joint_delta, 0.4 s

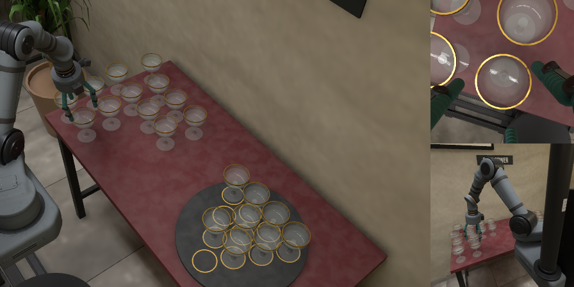R joints -71 40 26 113 -10 36 144, 443 346 165, 15 8 -99, 85 -52 9, 98. Torso joints 712. Base. Camera -74 -862 1416, 48 46 -75, 76 -65 8

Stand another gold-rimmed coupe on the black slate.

R499506539504515450508504 B500500500
